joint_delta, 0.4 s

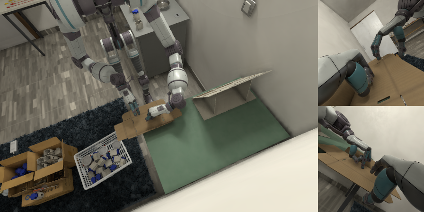R joints 1 17 -28 124 -30 -46 40, 513 -57 785, 46 4 -88, 88 7 47, 82, tips 22 7 153, 30 108 155, 6 109 154. L joints 36 22 -26 84 95 -68 -79, 619 8 775, 2 -55 -83, -3 83 -55, 0, tips 30 -54 100, 26 -61 154, 8 -54 93. Torso joints 516. Base. Camera 1081 0 1820, -45 9 -89, 36 93 -9

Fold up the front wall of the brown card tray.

R531500498476514496501499t500500500i500500500m500500500 L500495496487494503491500t500500500i499499500m500500500 B500500500
